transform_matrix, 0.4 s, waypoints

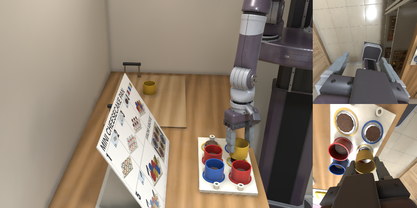R 459 -199 941, 9 8 -99, -68 73 0, 57. L 442 213 1093, 0 0 -100, 0 -100 0, 94. Base. Camera 1437 -149 1594, -84 -28 -47, -32 95 0
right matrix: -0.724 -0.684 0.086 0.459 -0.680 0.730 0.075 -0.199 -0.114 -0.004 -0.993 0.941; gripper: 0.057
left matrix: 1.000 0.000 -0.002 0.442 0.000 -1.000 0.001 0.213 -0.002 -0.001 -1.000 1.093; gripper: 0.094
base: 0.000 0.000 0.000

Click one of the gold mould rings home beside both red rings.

right matrix: -0.724 -0.684 0.089 0.459 -0.679 0.729 0.081 -0.199 -0.120 -0.002 -0.993 0.933; gripper: 0.048
left matrix: 1.000 0.000 -0.001 0.442 0.000 -1.000 0.001 0.213 -0.001 -0.001 -1.000 1.093
